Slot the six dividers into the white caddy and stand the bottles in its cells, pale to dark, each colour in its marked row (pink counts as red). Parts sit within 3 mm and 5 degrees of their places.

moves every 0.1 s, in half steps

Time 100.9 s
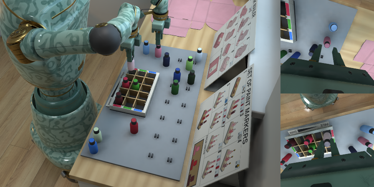C547 R489716495500600500527500596020e474638428 L522722532500600500527500596036e507659603

R501514497 L497508499
R505532496 L497520497
R503540497 L497528499
R500540500 L500528500
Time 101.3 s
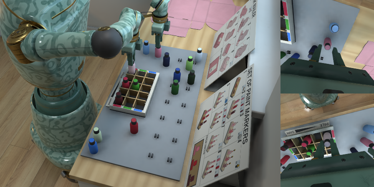C547 R490722494500600500527500596020e476642428 L522726532500600500527500596036e508661602

R498532501 L498522501
R500522500 L498514501
R500512500 L500508500
R498506501
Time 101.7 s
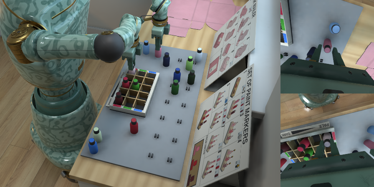C547 R490728494500600500527500596020e477646429 L522730532500600500528500596036e508664602

L497500499
hold
hold
hold
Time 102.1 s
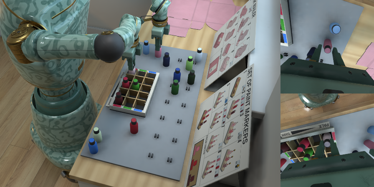C547 R490728494500600500527500596020e477646429 L522730532500600500528500596036e508664602

R498502501500500500516 L500498500500500500481
hold
hold
L498500501
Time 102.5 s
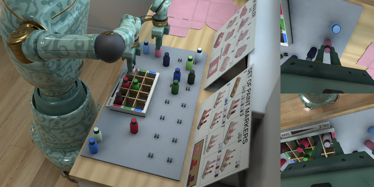C547 R490729494500600500527500596036e477646429 L522730532500600500528500596020e508664602

R501486497
R507466495 L498500501500500500496
R525458487 L498486501
R553464471 L498464501
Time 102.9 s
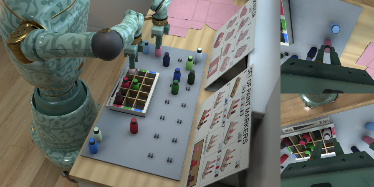C547 R495722492500600500527500596036e475643427 L522728532500600500528500596020e508663602

R573478462 L497440497
R580492457 L492418488
R582498456 L480416473
R584498456 L464434451
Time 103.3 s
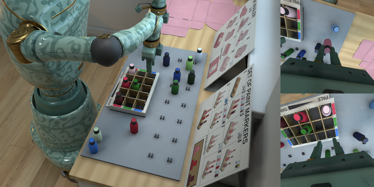C547 R513720483500600500527500596036e475645424 L519711528501600500527500596020e508653600

R584500456 L452456434
R582502456 L445476426
R575500459 L441490423
R563500467 L441498421e516492418
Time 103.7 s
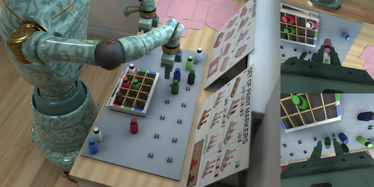C547 R530720473499600500527500596036e477651426 L507707511501600501527499596020e512646585

R547502477 L443500420
R533504484 L442500419
R518506492 L442500419
R507504495 L441502421
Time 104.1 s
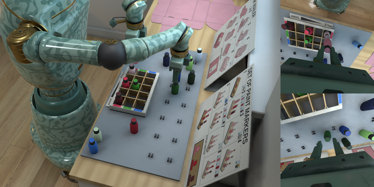C547 R537721470500600500527500596036e478654429 L494707493501600501527499596020e513643564

R502502499500502500500 L450514435
L468532456
L486538477499500503500
L495534493e506534494
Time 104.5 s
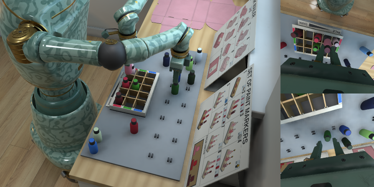C547 R537721470500600500528500596036e478654430 L488714485500600501527499596020e512646552

R498500501 L497524499
L498512501
L500504500
hold
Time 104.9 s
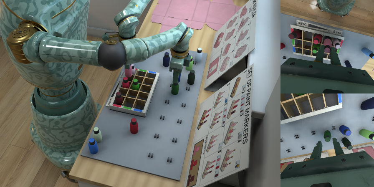C547 R537722470500600500528500596036e478655429 L488717485500600500527500596020e513649551

hold
L498500501
hold
R500504500 L500508500
R501514502 L502522499
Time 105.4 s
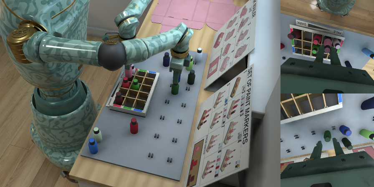C547 R537723470500600500528500596036e478655429 L488718485500600500527500596020e513650551

R499524503 L501534497
R498528501 L500540500
R500524500 L498536501
R500516500 L498528501
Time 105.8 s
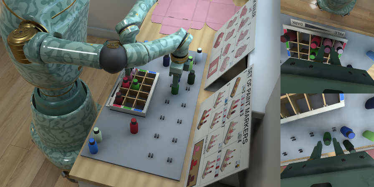C547 R537728470500600500528500596036e479658430 L488727485500600501528500596020e513656551

R498510501 L500516500
R498506501 L500508500
hold
L498500501
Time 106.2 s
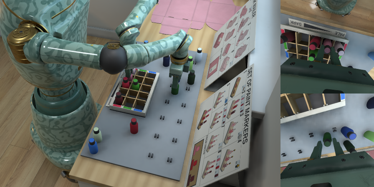C547 R537729470500600500528500596036e479659430 L488728484500600500528500596020e513657550

hold
hold
R498500501500500500481 L500500500500500500516
hold
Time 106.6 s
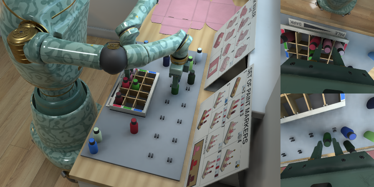C547 R537730470500600500528500596020e479659430 L489728484500600500528500596036e513657550

L498500501
R500498500
R500486500 L498486501
R498464501500500500496 L500460500
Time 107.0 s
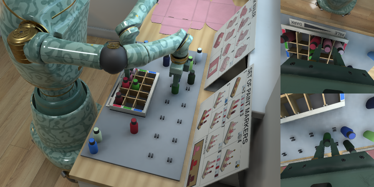C547 R537728470500600500528500596020e479659430 L489726484500600500527500596036e513657550

R489442498 L505454521
R477424495 L519468559e510486566
R461420492 L530484587
R443432488 L534494598
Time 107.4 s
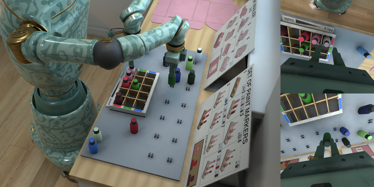C547 R531712469500600500528500596020e476649425 L494720498500600500527500596036e515652563

R426450481 L536498602
R414470477 L536500602
R409486477 L536500602
R407494477 L536500602
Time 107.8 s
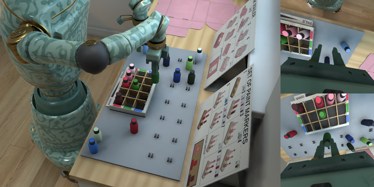C547 R512707464500600500528500596020e467641411 L501720521500600499528501596036e512653589

R407500477 L532500593
R407506477 L527500577
R421518481 L520502559502500499500
R444532486500498500500 L512504540
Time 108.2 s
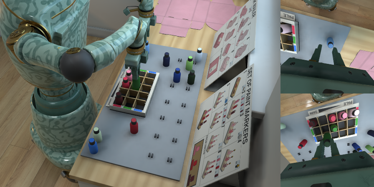C547 R494709460500600500528500596020e458639400 L507720536500600500528500596036e505655607

R470538493 L506506523
R489532498 L503506509
R496522499 L501506502
R498512501
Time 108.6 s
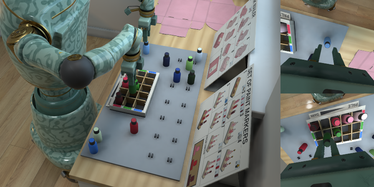C547 R491716459500600500527500596020e457643398 L507722538500600500528500596036e503656610

R500504500
hold
hold
R496516501 L500510500
R496532501 L500522500
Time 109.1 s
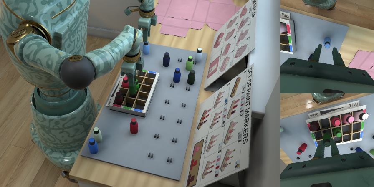C547 R491718459500600500527500596020e458644398 L507723538500600500528500596036e504657609

R499540503 L500528500
R498542501 L498528501
R498534501 L498520501
R498522501 L498514501
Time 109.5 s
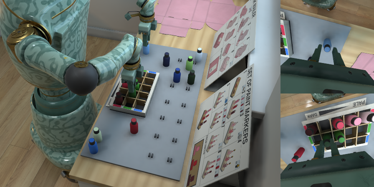C547 R491727460500600500527500596020e459650398 L507729538500600500528500596036e504660609

R498510501 L500508500
R498506501 L500504500
hold
hold
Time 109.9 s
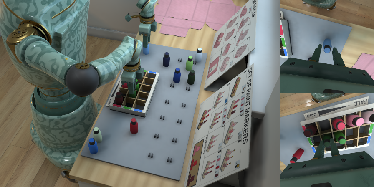C547 R491728460500600500527500596020e460651398 L508730538500600500528500596036e504661609

R500500500500502500516 L498500501499500498481
hold
R498500501500500500500
hold
R498496501 L499494498
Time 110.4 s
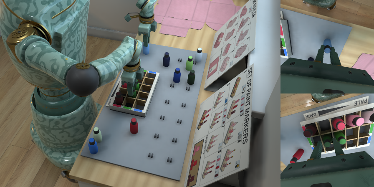C547 R491728460500600500528500596036e460651398 L508730538501600500528500596020e504661609

R500482500 L499476498500500500496
R499464498 L499454496
R499452485 L498432484
R501448468 L499420466
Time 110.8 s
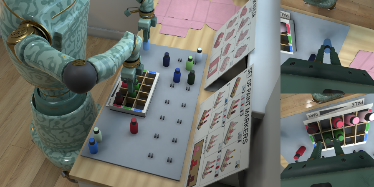C547 R491722458500600500527500596036e458647397 L508721537501600500528500596020e504655608

R503464448 L500428445501500502500
R503482435 L500444426
R505494428 L502464415e530476415
R505498428 L502480408
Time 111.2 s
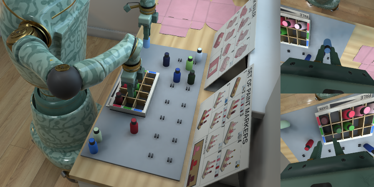C547 R492717445500600501528499596036e448645390 L508708521500600501527499596020e510646593

R503500429498500501500 L501490406
R502500427 L501496404
R503500429 L502498404
R503502431 L502500404
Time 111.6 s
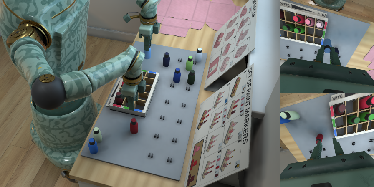C547 R493717429500600500528500596036e439648383 L509707500500600501527499596020e513644571

R504508444 L503506406
R503514459 L503512410
R500516477 L502524432
R499516492 L502536457
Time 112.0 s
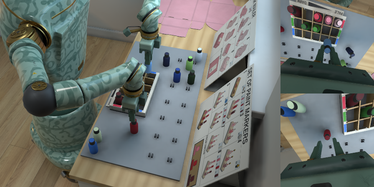C547 R494720420500600500527500596036e434651381 L509710481500600501528499596020e512646553

R500510500 L502536482e502536482
R499506503 L501528496e504528499
R499502503 L500518500
L499510503
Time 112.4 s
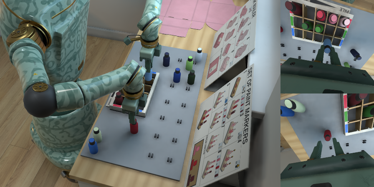C547 R494722420500600500528500596036e434652381 L509716478500600500528500596020e513652550

hold
hold
hold
R497510503 L500516500
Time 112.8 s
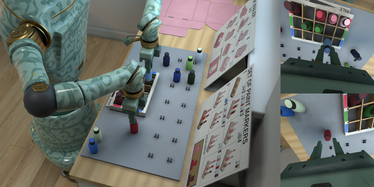C547 R494722420500600500528500596036e434652381 L509717479501600500528500596020e513652550

R495522504 L503532501
R497528503 L501540502
R499526503 L500542500
R498522501 L498532501
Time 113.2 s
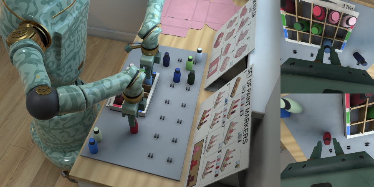C547 R493728420500600500527500596036e435655381 L510726479500600500528500596020e513658550

R500514500 L498520501
R498508501 L500512500
R498504501 L500506500
L498502501
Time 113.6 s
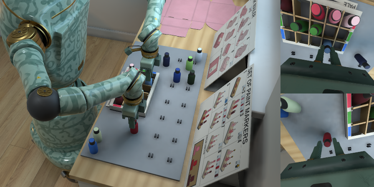C547 R493730420500600500528500596036e436656381 L510729479501600500528500596020e513660550

hold
hold
R500498500500500500481 L498502501501500502516
hold
